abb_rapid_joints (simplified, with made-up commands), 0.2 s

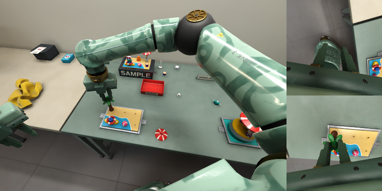R joints 110 4 -108 77 129 -89 107, 528 16 105, 0 1 -100, -20 -98 -1, 19. L joints 124 63 -117 123 123 -94 117, 427 286 132, -1 0 -100, 53 -85 0, 33. Torso joints 246. Base. Head -20 50. Camera 178 -26 496, 60 -22 -77, -34 -94 0
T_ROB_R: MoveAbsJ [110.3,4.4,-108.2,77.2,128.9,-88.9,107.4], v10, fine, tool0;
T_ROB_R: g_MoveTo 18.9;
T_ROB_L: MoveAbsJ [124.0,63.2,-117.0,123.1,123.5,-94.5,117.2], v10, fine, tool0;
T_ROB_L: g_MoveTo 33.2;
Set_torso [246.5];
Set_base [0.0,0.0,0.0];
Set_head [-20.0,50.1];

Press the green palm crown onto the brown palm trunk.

T_ROB_R: MoveAbsJ [109.7,4.2,-108.4,76.8,128.3,-88.6,107.1], v30, fine, tool0;
T_ROB_R: g_MoveTo 0.5;
T_ROB_L: MoveAbsJ [124.0,63.2,-117.0,123.0,123.5,-94.4,117.2], v10, fine, tool0;
Set_base [-0.1,0.1,0.0];
